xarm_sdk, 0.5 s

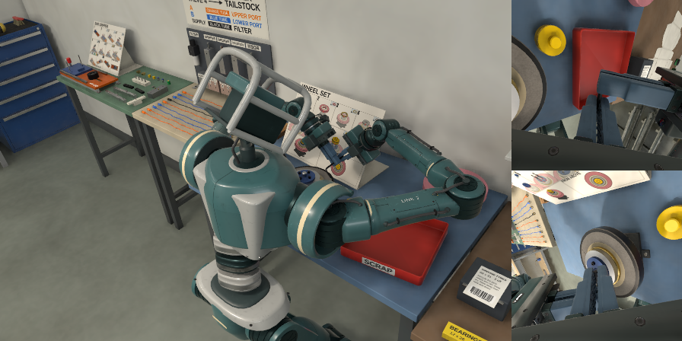R 415 -2 219, 1 71 -70, 0 -70 -71, 5. L 382 4 215, -1 -69 -72, -2 -72 69, 4. Base. Camera -524 -690 1007, 52 63 -57, 71 -70 -13
right.set_servo_cartesian([415.3, -1.6, 218.6, -134.7, -0.2, -0.2])
right.set_gripper_position(39)
left.set_servo_cartesian([381.9, 4.2, 215.2, 136.2, -0.4, -1.0])
left.set_gripper_position(29)
base.move(0.0, 0.0, 0.0)

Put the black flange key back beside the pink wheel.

right.set_servo_cartesian([415.2, -1.8, 218.5, -134.7, -0.2, -0.2])
right.set_gripper_position(2)
left.set_servo_cartesian([381.6, 4.3, 215.1, 136.2, -0.4, -1.3])
left.set_gripper_position(338)
base.move(0.1, 0.0, 0.0)
